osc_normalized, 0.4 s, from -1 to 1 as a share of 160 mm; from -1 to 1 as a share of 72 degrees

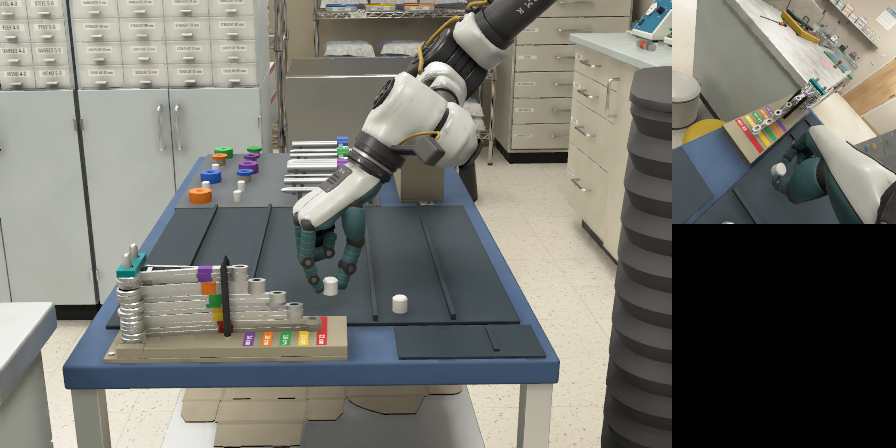R 350 -478 48, 0 0 -100, 64 -77 0, 3, tips 15 35 124, 16 61 125, 7 44 68, -9 40 60, -21 39 54. Base. Camera 1245 -138 426, -89 -33 -31, -34 94 -1

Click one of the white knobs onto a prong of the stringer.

[0.308, -0.257, 0.425, 0.000, 0.000, 0.000, 1.00, 0.000, 0.000, 0.000, 0.000, 0.000, 0.000, 0.001, 0.001, -0.020, -0.006, 0.005, -0.010, -0.002, 0.006, -0.007, 0.000, 0.000, 0.000]
